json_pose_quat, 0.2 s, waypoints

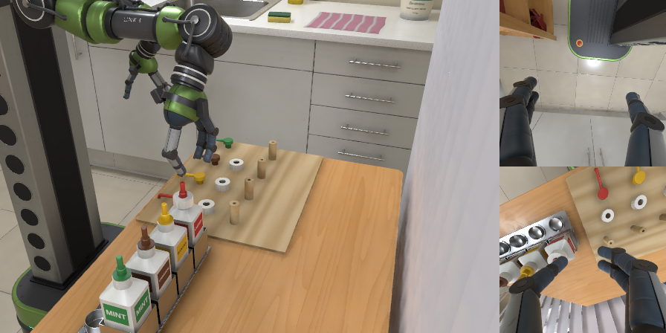R 531 -318 956, 3 5 -100, 28 96 6, 44, tips 0 -31 146, 12 30 146, -12 30 147. L 121 222 820, 0 0 -100, -100 0 0, 126, tips 0 75 145, 12 -74 147, -12 -74 147. Base. Camera 871 -1015 1394, -27 82 -50, 95 31 1
{"right": {"position": [0.531, -0.318, 0.956], "rotation": [0.009, 0.141, 0.990, 0.027], "gripper": 0.044, "thumb": [0.000, -0.031, 0.146], "index": [0.012, 0.030, 0.146], "middle": [-0.012, 0.030, 0.147]}, "left": {"position": [0.121, 0.222, 0.820], "rotation": [0.001, 0.707, -0.707, -0.001], "gripper": 0.126, "thumb": [0.000, 0.075, 0.145], "index": [0.012, -0.074, 0.147], "middle": [-0.012, -0.074, 0.147]}, "base": [0.000, 0.000, 0.000]}

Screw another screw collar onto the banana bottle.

{"right": {"position": [0.527, -0.265, 0.933], "rotation": [0.011, 0.032, 0.999, 0.020]}, "left": {"position": [0.122, 0.222, 0.820]}}
